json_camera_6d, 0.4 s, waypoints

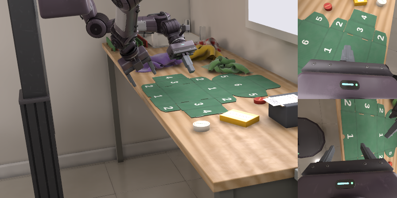R -21 -84 1789, 35 63 69, 85 -53 5, 80. L 170 -119 1866, 39 86 -34, -87 22 -44, 0. Base. Camera 585, -7 -95 -31
{"right": {"position": [-0.021, -0.084, 1.789], "rotation": [-0.399, -0.567, 0.721, 0.847, -0.529, 0.052], "gripper": 0.080}, "left": {"position": [0.170, -0.119, 1.866], "rotation": [0.298, -0.466, -0.833, -0.872, 0.221, -0.436], "gripper": 0.000}, "base": [0.000, 0.000, 0.000]}

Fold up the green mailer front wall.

{"right": {"position": [-0.017, -0.034, 1.806], "rotation": [-0.399, -0.567, 0.721, 0.847, -0.529, 0.052], "gripper": 0.080}, "left": {"position": [0.174, -0.068, 1.883], "rotation": [0.299, -0.466, -0.833, -0.872, 0.220, -0.437], "gripper": 0.000}, "base": [0.000, 0.000, 0.000]}
